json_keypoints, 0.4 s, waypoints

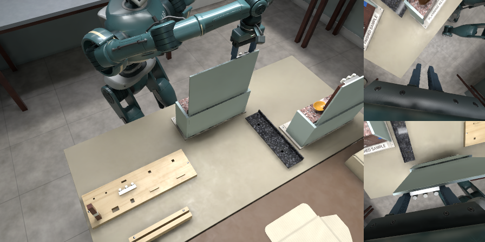R 477 96 373, -1 0 -100, -42 -91 0, 71. L 398 342 380, 0 -1 -100, -100 0 0, 18. Base. Camera 764 -686 1039, -35 48 -81, 81 59 0
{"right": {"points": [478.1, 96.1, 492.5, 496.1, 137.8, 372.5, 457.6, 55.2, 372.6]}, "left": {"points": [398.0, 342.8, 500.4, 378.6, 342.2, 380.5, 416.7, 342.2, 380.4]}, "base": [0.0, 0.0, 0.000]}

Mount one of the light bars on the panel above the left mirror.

{"right": {"points": [478.5, 95.8, 491.5, 498.7, 142.7, 371.5, 455.2, 50.4, 371.5]}, "left": {"points": [398.1, 342.7, 500.5, 378.7, 342.1, 380.6, 416.7, 342.1, 380.5]}}
